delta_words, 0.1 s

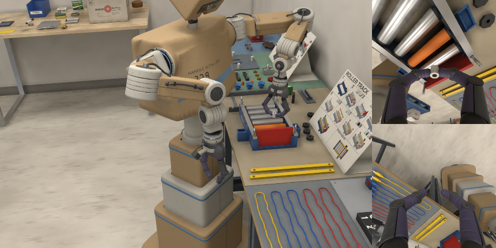R 48 810 1041, 0 100 0, -65 0 76, 27, tips 0 -22 146, 0 21 147. L 340 872 1533, -12 99 -10, 83 4 -56, 10, tips 0 15 130, 0 -12 130. Base. Camera 995, -3 50 86, 100 5 0

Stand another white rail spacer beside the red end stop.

R right 0 tipaway 0 open 1t500500500 L left 49 near 34 tipnear 3 cw 15 tipleft 2 close 10t500490494i500516490 B500500500
